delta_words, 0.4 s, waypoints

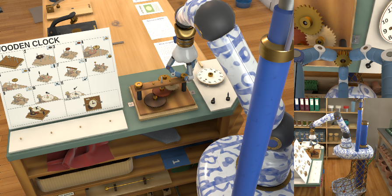R 104 793 1029, 1 100 0, 97 -1 -23, 24, tips 0 -20 131, 17 10 132, -16 11 132. Base. Camera 1788, -3 65 76, 100 5 0

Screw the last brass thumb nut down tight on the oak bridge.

R left 1 near 1 cw 36 close 15t500506497i489494494m509493494 B500500500
